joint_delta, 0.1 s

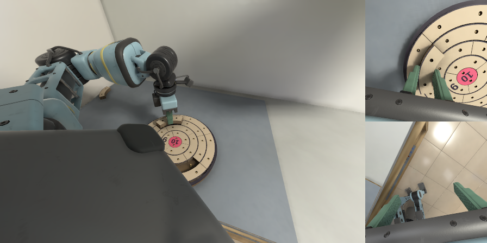R joints 153 74 -92 129 -68 104 -112, 376 -328 181, 0 0 -100, -17 -99 0, 110. L joints 120 84 -78 134 -86 95 28, 370 361 71, 1 0 -100, -38 -92 0, 28. Torso joints 271. Base. Head 52 47. Camera 203 63 411, 42 54 -73, 79 -62 0

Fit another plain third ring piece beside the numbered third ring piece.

L492502496502492492499497 B500500500
